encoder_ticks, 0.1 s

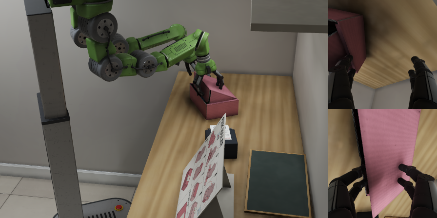R joints -19 6 59 37 31 -110 56, 594 -36 974, 21 -1 -98, 98 -3 21, 72, tips 18 -43 146, 18 45 147, -18 45 147, -18 -43 147. L joints 3 -4 56 48 36 -91 -58, 629 190 944, 41 -12 -91, -10 98 -18, 126, tips 18 75 147, 18 -75 146, -18 -74 146, -18 74 147. Torso joints 812. Base. Camera -163 -1822 1931, 25 84 -48, 95 -30 -3
1828,2111,2725,2467,2406,793,2687,72,18,-43,146,18,45,147,-18,45,147,-18,-43,147,2082,1997,2687,2597,2453,1013,1382,126,18,75,147,18,-75,146,-18,-74,146,-18,74,147,812,0,0,2048

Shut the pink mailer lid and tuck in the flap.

1821,2071,2727,2505,2376,830,2675,58,18,-41,146,18,42,147,-18,42,147,-18,-40,147,2073,2001,2678,2593,2429,1019,1384,119,18,75,147,18,-65,150,-18,-74,146,-18,74,147,812,0,0,2048
